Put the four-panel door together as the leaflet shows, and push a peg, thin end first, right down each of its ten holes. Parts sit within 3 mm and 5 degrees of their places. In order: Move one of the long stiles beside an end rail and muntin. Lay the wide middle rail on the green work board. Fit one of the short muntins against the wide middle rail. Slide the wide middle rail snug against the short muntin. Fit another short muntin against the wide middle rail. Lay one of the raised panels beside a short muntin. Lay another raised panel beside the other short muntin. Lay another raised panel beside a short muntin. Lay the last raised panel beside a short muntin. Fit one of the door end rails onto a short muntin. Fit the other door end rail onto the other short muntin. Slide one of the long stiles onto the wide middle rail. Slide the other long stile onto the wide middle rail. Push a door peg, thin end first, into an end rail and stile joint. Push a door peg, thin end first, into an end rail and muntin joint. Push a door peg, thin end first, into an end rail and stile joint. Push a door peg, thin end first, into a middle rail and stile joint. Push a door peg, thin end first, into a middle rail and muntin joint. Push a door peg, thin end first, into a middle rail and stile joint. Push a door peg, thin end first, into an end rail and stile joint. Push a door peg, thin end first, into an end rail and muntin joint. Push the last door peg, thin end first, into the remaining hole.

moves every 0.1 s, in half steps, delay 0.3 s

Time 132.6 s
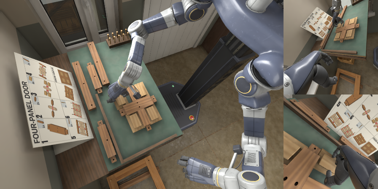C567 R488698326514599507410516459029t515516607i516577607m506544566r490542559l478541554e512659411 L566671243500600500594500465046t515484624i524423625m506423625r490460566l478461560e641666264

R520500512r500500502
R520500512i500499501r500500502l501500502
R519500511
R516500508r500499502e499498506
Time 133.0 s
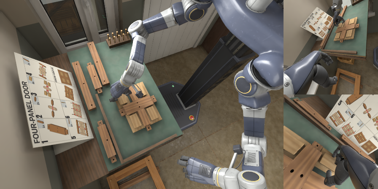C567 R493697328517598508411518459029t515516607i516578607m506544571r490541561l478539556e513660412 L566671244500600500594500465046t515484624i524423625m506423625r490460566l478461560e641666264

R511488504
R501472502498500504500
R498460501496500508500
R500454503495500509500m500500501r500500501l500500501
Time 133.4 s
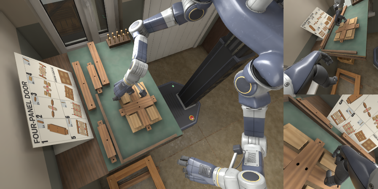C567 R496697330517598508411518459029t515516607i516578608m506544572r490541564l479539558e514661414 L566671244500600500594500465046t515484624i524423625m506423625r490460566l478461560e641665264

R502466503495500507500m500500502
R501486502r500500501l500500501
R500496503r500500501
Rm500500501
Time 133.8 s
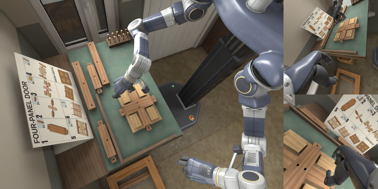C567 R496689329511599505410512459029t515516607i516577608m506544572r490540565l479539559e512658413 L566671244500600500594500465046t515484624i524423625m506423625r490460566l478461560e641665264

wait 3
Lt500503501i500495501m500498500r500500501
Lt500512502i499485502m500490501r500501514l501502505
Lt501518501i498480501m499483502r498485543l501498528
Lt501520499i497482499m498482501r497457553l497473546
Lt500516497i498486497m498482499r497433536l492444538
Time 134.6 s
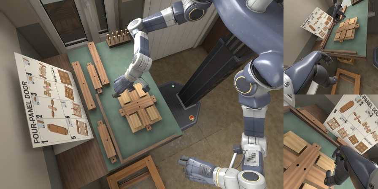C567 R496688329511599505410512459029t515516607i516577608m506544574r490540566l479539559e512658414 L566671244500600500594500465048t515485624i524422625m506422625r490460567l478461560e641665264

Lt500511497m499487498r500454513l492444515
Lr501479500l496462496
Lr500491498l500483494
hold
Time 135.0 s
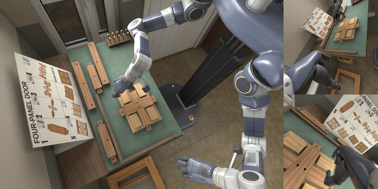C567 R496688329511599505410512459029t515516607i516577608m506544574r490540566l479539559e512658414 L566671244500600500594500465092t515507625i521398625m505401627r487420623l475436608e641665264

Ll501497498
hold
hold
hold
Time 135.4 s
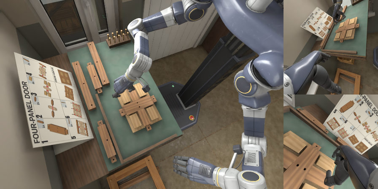C567 R496688329511599505410512459029t515516607i516577608m506544574r490540566l479539559e512658414 L566671244500600500594500465096t515512623i521394624m504394625r487395622l472397603e641665264

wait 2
R499494521500496503500t501500500 L473504511501492502500t500485502i500508501m500509500r500509500l500508504
R499486544500494503500 L444508519501486504500t500481502i500512501m500512500r500513500l500511505
R500480567498492501500e509502562 L420510528501482507500i500513500m500512500r500512500l500511504
R498476581498490501500e514502578 L405512532502476509500t499488500i500512500m500512500r500512500l500511502
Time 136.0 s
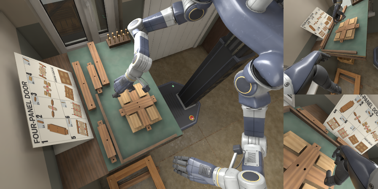C567 R496688330510599505410511458029t515516607i516577608m506544574r490540566l479539559e512658414 L566671244500600500594500466096t515512623i521394624m504394625r487394621l473398604e641665264

R496474588498488504500e525504583 L400514531502474509500t499488500i500513500m500512500r500513500
R499474588498488504500e532504582 L400516531500474510500t500494500i500512500m500512500r500512500l500506500
R500474587500490503500e538502580 L400516531500474510500t500496500i500505500m500505500r500505500l500504500
R497476587500490503500e544502575 L400514531500474510500t500498500i500504500m500505500r500504500
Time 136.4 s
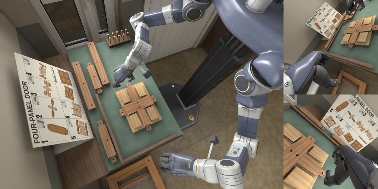C567 R495684343508600504412509453029t516516607i516577608m506544574r490540566l479539559e515659427 L549673249496600501598504479069t515493625i521410625m504408625r487408621l473412609e633669264

R497476587498488501500e550502573 L400516531497476510500t500499500i500501500m500501500
R499474588498488501500e553500570 L398516533497476510500t501493499i500505500m500502500
R497472587497488502500e558498564 L398516533499474511500t500498500i500501500
R497474587498488504500e563498557 L400516531499474511500t500492499i500505500m500503500
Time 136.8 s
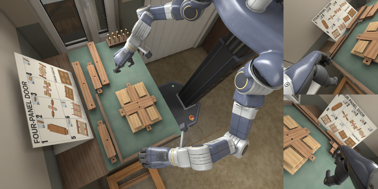C567 R494678364505600503417506445029t516516607i516577608m506544574r490540566l479539559e524660445 L524677256489599500599511501050t515485625i521421625m504420625r487420621l473419609e621670264

R497476587500490503500 L400516531497474510500t500503500i500499500m500502500
R497474587498490501500 L398516530497474510500t500503500
R498474584498488501500 L398516530496474511500
R498478578498490501500 L406516529495476509500
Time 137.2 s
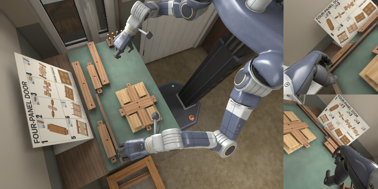C567 R493672384502600502422503437029t516516607i516577608m506544574r490540566l479539559e537660460 L500681263482598497597518519041t515480624i521425625m504422625r487421621l473419609e607670265

R499482560498492501500 L428518522496480508500
R500488538e521492514 L454518513497486505500
R502494519500498500500 L480512503
hold
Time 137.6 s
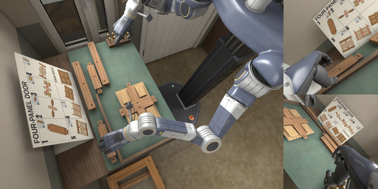C567 R493667401500600500427500431029t516516607i516577608m506544574r490540566l479539559e551660467 L479685270478597491590524536046t515484624i521423625m504422625r487421621l473419609e589668269

L502500499501500502500
hold
R503498500
hold
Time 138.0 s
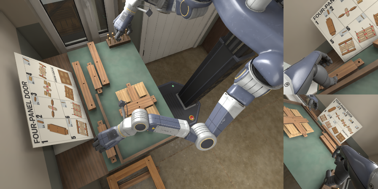C567 R492666405500600500429500430029t516516607i516577608m506544574r490540566l479539559e554659469 L474687271477597489588526539046t515484624i521423625m504422625r487421621l473419609e584667272

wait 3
R502498499 L503498498
hold
R503498498 L503498498
hold
hold
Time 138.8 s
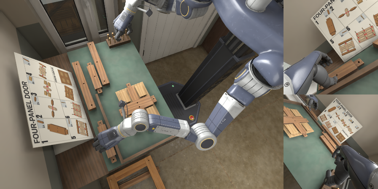C567 R492666405500600500429500430029t516516607i516577608m506544574r490540566l479539559e554659469 L474688271476597490588526539046t515484624i521423625m504422625r487421621l473419609e584667272

hold
L504510499
L504522499e506504498
L504520499
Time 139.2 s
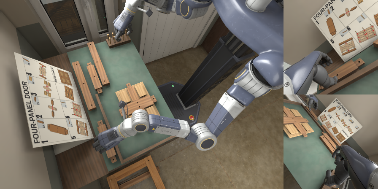C567 R493666405500600500428500430029t516516607i516577608m506544574r490540566l479539559e554659469 L474687270476597490588526539046t515484624i521423625m504422625r487421621l473419609e584667272

L504512499
hold
L502502499
L495502497
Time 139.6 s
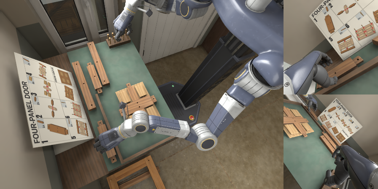C567 R493666405500600500428500430029t516516607i516577608m506544574r490540566l479539559e554659469 L475691270476597490588526539046t515484624i521423625m504422625r487421621l473419609e585668272

L488502494
L483502491
L481502489
L483500491
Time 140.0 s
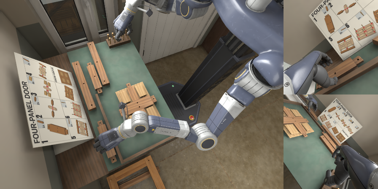C567 R493666405500600500429500430029t516516607i516577608m506544574r490540566l479539559e554659469 L474691270477597490588526539048t515486624i521423625m504422625r487421621l473419609e585668272

L487498493t500498501
L493494495
L499490496500500500500
L505486493502500493500t500497500
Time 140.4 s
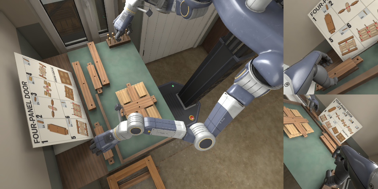C567 R493666405500600500429500430029t516516607i516577608m506544574r490540566l479539559e554659469 L470691268477597490588525540048t515486624i521423625m504422625r487421621l473419609e582666272

L510486490506500485500t500499500
L513494484511500478500t500500499
L513502482513500474500
L510502484510500477500
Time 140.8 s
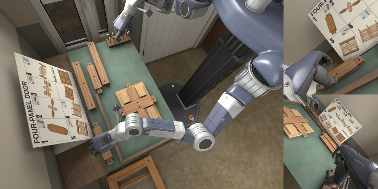C567 R493666405500600500429500430029t516516607i516577608m506544574r490540566l479539559e554659469 L470690267481598491589521540046t515483625i521423625m504422625r487421621l473419609e580664271

L508500491506500485500t500501500
L506500495
L504500499502500499500
hold
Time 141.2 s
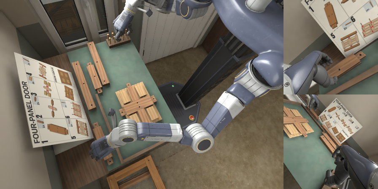C567 R493666405500600500429500430029t516516607i516577608m506544574r490540566l479539559e554659469 L472690264498600499591502541046t515484624i521423625m504422625r487421621l473419609e575657269

L502498499
hold
hold
hold
L503508500500496500500
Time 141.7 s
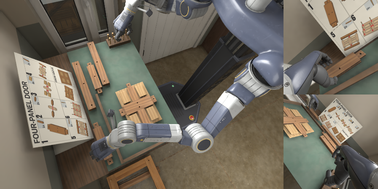C567 R493666405500600500429500430029t516516607i516577608m506544574r490540566l479539559e554659469 L473690263500600500591500541047t515484624i521423625m504422625r487421621l473419609e574656269

L503520500500494500500
L502526499500496500500
L502524499
L503514500
hold
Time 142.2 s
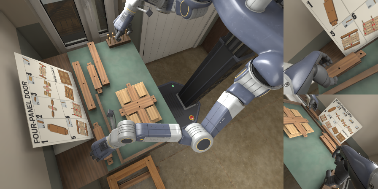C567 R493666405500600500429500430029t516516607i516577608m506544574r490540566l479539559e554659469 L473692263500600500590500543047t515484624i521423625m504422625r487421621l473419609e574657270

hold
Lt500496500i500504500m500504500r500504500l500505500
Lt500495500i500505500m500505500r500505500
Lt500495500i500505500m500505500r500505500l500505500
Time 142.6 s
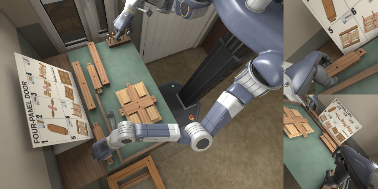C567 R493666405500600500429500430029t516516607i516577608m506544574r490540566l479539559e554659469 L473696263500600500590500544047t515484624i521423625m504422625r487421621l473419609e574658271

Lt500496500i500505500m500505500r500505500l500505500
Lt500501500i501500500m500505500r500505500l500505500
Lt501489498i500505499m500503499r500505500l500505500
Lt502475494i500511497m500504498
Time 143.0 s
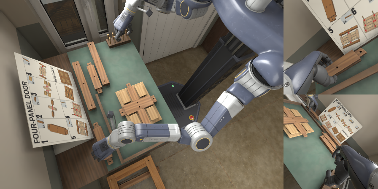C567 R493666405500600500429500430029t516516607i516577608m506544574r490540566l479539559e554659469 L473696263500600500590500544038t515480624i521427625m504427625r487426621l473425609e574658271

Lt503465488i499517495m500507497r500504499
L503496500t502467489r501505499
L503478500t502467489i499519495m500510497l500502500
L504458505500502500500e494480489
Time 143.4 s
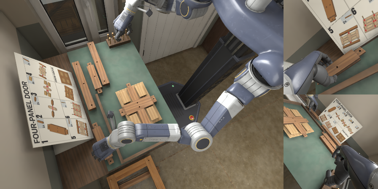C567 R493666405500600500429500430029t516516607i516577608m506544574r490540566l479539559e554659469 L473696263500600500590500544035t516478624i521429625m504429625r487429622l472430609e574658271

L508452529500516500500
L515458560500530500500
L519468582500540500500
L521478593500548500500
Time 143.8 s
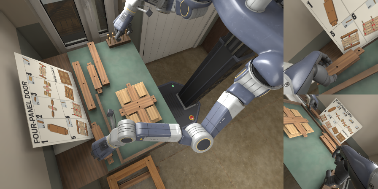C567 R492666405500600500429500430029t516516607i516577608m506544574r490540566l479539559e554659469 L473690265500600500591500541034t516478624i520428625m504429625r488430622l472432609e574656269

L523484599502552499500
L524486601502552499500t500467489i500519495e498502504
L524492601500552500500e494502505
L523498599500552500500e490502510
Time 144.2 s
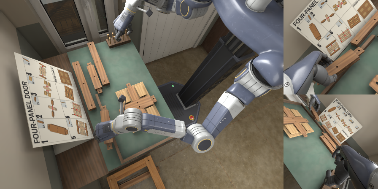C567 R493666405500600500429500430029t516516607i516577608m506544574r490540566l479539559e554659469 L477684283500600499600500510034t516478624i520428625m504429625r488430622l472432609e576658269

L523498602502552499500
L523498602502550499500
L524500601502550499500
L523502599503552500500
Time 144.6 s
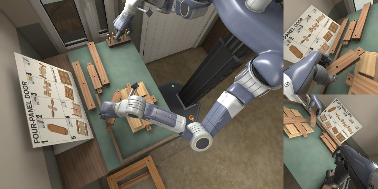C567 R493666405500600500429500430029t516516607i516577608m506544574r490540566l479539559e554659469 L482683306500600499595500470034t516478624i521429625m504429625r488430622l472432609e575659271

L523506599503552500500
L523510599500550500500
L522510598500550500500e465488533
L521512591502548499500e466486535
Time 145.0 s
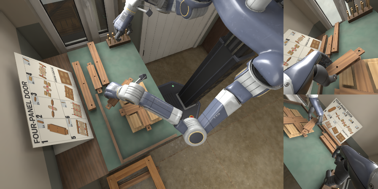C567 R493666405500600500429500430029t516516607i516577608m506544574r490540566l479539559e554659469 L486683326500600500579500439034t516478624i521429625m504429625r488430622l472432609e570658276

L517516566503534500500
L511520537501518502500
L507512515500508500500
Lt499467488i500519495
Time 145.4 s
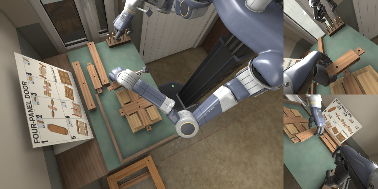C567 R492666405500600500428500430029t516516607i516577608m506544574r490540566l479539559e554659469 L491686350500600500547499412034t516478624i521429625m504429625r488430622l472432609e563656283

L502498499
hold
hold
hold
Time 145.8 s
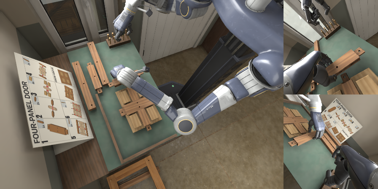C567 R493666405500600500429500430029t516516607i516577608m506544574r490540566l479539559e554659469 L492689353500600500542500409034t515478624i521429625m504429625r488429622l472432609e562657286

L501512502501504502500
L500526503501508502500
L500528500
L502524499
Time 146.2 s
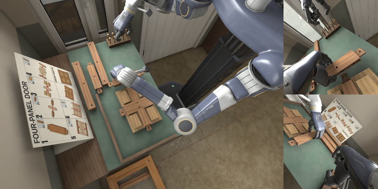C567 R493666405500600500429500430029t516516607i516577608m506544574r490540566l479539559e554659469 L492689353500600500542500409034t514478624i521429625m504429625r488429622l472432609e562657286

L504516499
hold
Lt502467489r500506498
hold
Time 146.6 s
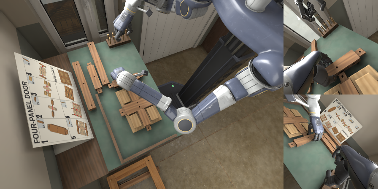C567 R492666405500600500429500430029t516516607i516577608m506544574r490540566l479539559e554659469 L491696353500600500539500408034t514478624i521429625m504429625r488429622l472432609e563659288

hold
L502500499t500483496i500509498m500505499r500503499
Lt499500500i500500501m500501500r500500501
Lt500501500i500498500m500498500r500498500l500498500
Lt500502500i500497500m500497500r500497500l500497500
Lt500503500i500497500m500496500r500496500l500495500
Lt500506500i500495500m500495500r500494500l500490500
L503498500t500504500i500497500m500497500r500496500l500491500
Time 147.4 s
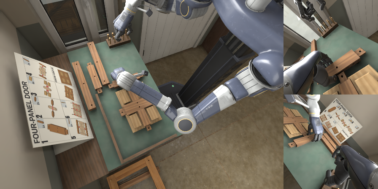C567 R493666405500600500429500430029t516516607i516577608m506544574r490540566l479539559e554659469 L491696354500600500539500408038t514480624i521427626m504427625r487427622l472431609e563659288

Lt501502500
Lt501499500
hold
L501496502491500495500
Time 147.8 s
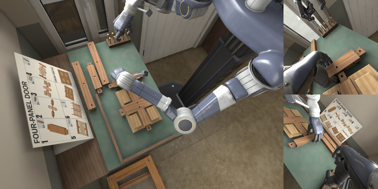C567 R493666405500600500429500430029t516516607i516577608m506544574r490540566l479539559e554659469 L491696353500600500539500408047t514485624i521422626m504422625r487422622l472421609e563660288

L501494504476498489500
L501490507466496486500
L501490507462494484500
L512490511472496487500
L531494516488498494500e491486507
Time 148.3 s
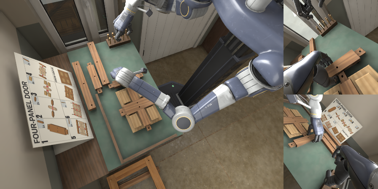C567 R493666405500600500429500430029t516516607i516577608m506544574r490540566l479539559e554659469 L491696354504600491539491409046t515484624i521422626m504422625r487422622l472420609e559656290

R503498498 L537496509
L527498492
L515500483
L509500480
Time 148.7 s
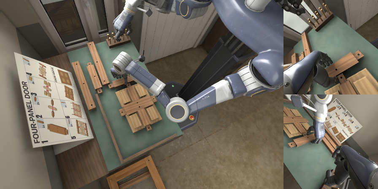C567 R492666405500600500428500430029t516516607i516577608m506544574r490540566l479539559e554659469 L494694356513595472540469414046t515484624i521422626m504422625r487422622l472420609e553648296

L511500478
L513500477
L512498480
L512498483
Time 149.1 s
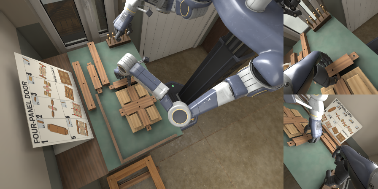C567 R492666405500600500429500430029t516516607i516577608m506544574r490540566l479539559e554659469 L498694353513595472540469414047t515484624i521422626m504422625r487422622l472420609e555650292

L507492489501500502500
L502480496508500504500
L502474499512500506500i500501500m500502500
L504472499516500508500m500501500
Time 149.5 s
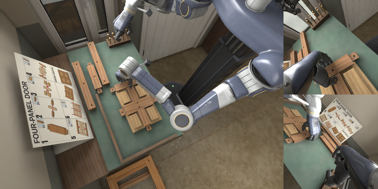C567 R492666405500600500429500430029t516516607i516577608m506544574r490540566l479539559e554659469 L500694349513595472540469414047t515484624i521422626m504422626r487422622l472420609e557652289

L503478498512500506500
L502490499507500502500
hold
L503500500500500500500
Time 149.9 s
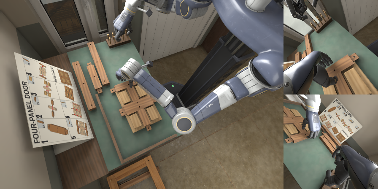C567 R492666405500600500429500430029t516516607i516577608m506544574r490540566l479539559e554659469 L500689349509598480541478412046t515484624i521422626m504423626r487422622l472420609e560653286

hold
Rt500500501i500501502m500500501
Rt501496508i500507510m499501512
Rt502487515i502517516m498514535
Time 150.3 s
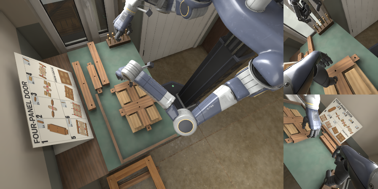C567 R492666405500600500429500430029t516516607i516577608m506544574r490540566l479539559e554659469 L500688349508598483542481411046t515484624i521423626m504423626r487422622l472420609e560654285

Rt498478515i504523513m499537546
Rt498478508i507518505m501557536
Rt499486501m502542516
Rt500493499i504502500m502527502
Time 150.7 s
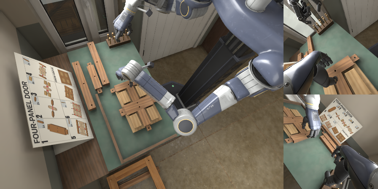C567 R492666405500600500429500430039t517511616i516587619m505545590r490540566l479539559e554659469 L500688349508598483541481411046t515484624i521423626m504423626r487422622l472420609e560654285

Ri502504499m500511499
Rm500507499
hold
R492504496500502500500t499508501i500490501m500491500 L510496487500498500500
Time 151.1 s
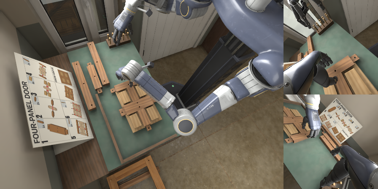C567 R492666405500600500429500430096t516489623i523602626m506600626r490540566l479539559e554659469 L500688349508598483541481411046t515484624i521423626m504423626r487422622l472420609e560654285

R474514493501506502500t499516501i500488501m500488500 L521492465501494502500
R452524487501512502500t500515501i500488500m500488500 L536490443502488503500e541516455
R435532483500518500500t500512500i500489500m500488500 L548486426504484502500
R425538480498520501500t500511500i500488500m500488500 L555486415504482502500
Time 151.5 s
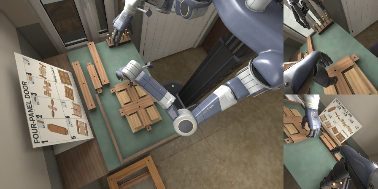C567 R492666405500600500428500430096t516488623i524605624m506606625r490540566l479539559e553659469 L500688349508598483542481411046t515484624i521423626m504423626r487422622l472420609e561654284

R421540481500520503500t500507500i500495500m500489500e459502477 L555486412504482502500
R419540482501520502500t500505500i500496500m500495500e454496475 L557484414503482500500
R419540482501520502500t500501500m500499500e454498471 L557484414503482500500
R421540481498520501500t500506500i500496500m500499500r500500499l500500499e455500466 L557486414503482500500
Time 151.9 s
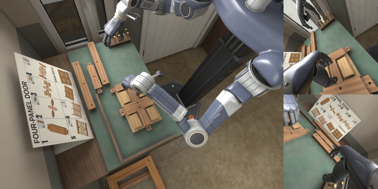C567 R477673401500600500420500440063t515508624i524586626m506587625r490540566l479539559e546660465 L510685333508599487552485416046t515484624i521423626m504423626r487422622l472420609e574660273

R421538481500520503500t500501500i500499500r500500501l501500500e455498466 L557486414503482500500
R436536484500518503500t500505500i500497500m500495500r500500499l500500499 L555486412502482503500
R460530491500512503500t500499500i500499500m500499500r500500501l500500501 L555486412502484503500
R479520496 L557484414503484500500e571508492
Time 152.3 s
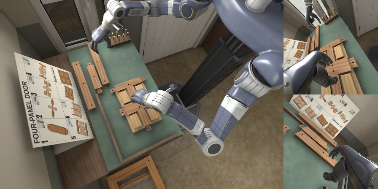C567 R459683398501600500412501452054t515513624i524582626m506582625r490540566l479539559e536660459 L522682314508599491564488424046t515484624i521423626m504423626r487422622l472420609e591666265

L558484415503482500500e567504495
L557486414502482503500e562508501
R503500500500502500500t500499500 L554486414502482503500e557506504
L555484415501482502500
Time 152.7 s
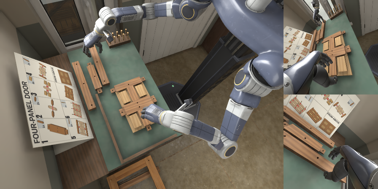C567 R449690395500600500408500460050t515515624i524580626m506580626r490540566l478539559e531660454 L534679294506600494574491433046t515484624i521423626m504423626r487422622l472420609e609670263

L555486415501482502500e556490496
L555486415502482503500e562480491
L557486414502482503500e555484495
L555486415501482504500e552480494
